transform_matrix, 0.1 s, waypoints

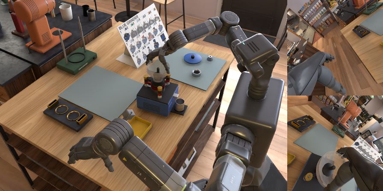R 494 -209 263, -1 0 -100, 98 -21 -1, 96, tips 15 -20 119, 21 109 122, 4 109 123, -13 105 122, -28 104 102. L 398 487 408, 0 0 -100, -100 0 0, 96, tips 15 12 123, 21 -106 124, 4 -106 125, -13 -107 122, -28 -104 102. Base. Camera 27 858 1142, 34 -65 -68, -90 -44 -2
right matrix: 0.206 0.979 -0.007 0.494 0.979 -0.206 0.001 -0.209 0.000 -0.007 -1.000 0.263; gripper: 0.096; thumb: 0.015 -0.020 0.119; index: 0.021 0.109 0.122; middle: 0.004 0.109 0.123; ring: -0.013 0.105 0.122; little: -0.028 0.104 0.102
left matrix: -0.001 -1.000 0.002 0.398 -1.000 0.001 0.001 0.487 -0.001 -0.002 -1.000 0.408; gripper: 0.096; thumb: 0.015 0.012 0.123; index: 0.021 -0.106 0.124; middle: 0.004 -0.106 0.125; ring: -0.013 -0.107 0.122; little: -0.028 -0.104 0.102
base: 0.000 0.000 0.000

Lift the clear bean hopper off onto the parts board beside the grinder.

right matrix: 0.213 0.977 0.001 0.494 0.977 -0.213 0.004 -0.209 0.004 0.000 -1.000 0.267; thumb: 0.016 0.008 0.126; index: 0.020 0.085 0.127; middle: 0.004 0.094 0.125; ring: -0.012 0.103 0.123
left matrix: 0.000 -1.000 -0.001 0.398 -1.000 0.000 -0.001 0.487 0.001 0.001 -1.000 0.408
base: 0.000 0.001 0.001
